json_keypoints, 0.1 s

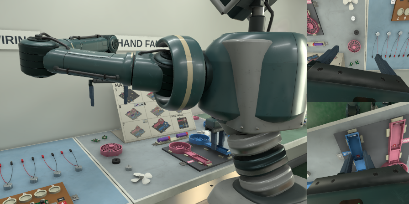R 306 -96 37, 0 0 -100, -26 97 0, 31. L 380 330 233, 1 0 -100, 1 100 0, 110. Base. Camera -486 440 417, 93 -30 -21, -31 -95 1
{"right": {"points": [305.9, -96.9, 156.8, 313.0, -121.3, 36.8, 299.6, -71.6, 36.9]}, "left": {"points": [379.3, 329.6, 353.0, 380.4, 394.7, 233.1, 379.7, 264.7, 232.9]}, "base": [0.0, 0.0, 0.000]}

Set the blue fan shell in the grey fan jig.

{"right": {"points": [303.1, -97.1, 154.7, 313.5, -118.9, 34.8, 301.0, -73.0, 34.8]}, "left": {"points": [379.1, 329.4, 353.0, 380.4, 394.7, 233.1, 379.7, 264.7, 232.8]}, "base": [-0.1, -0.2, 0.000]}
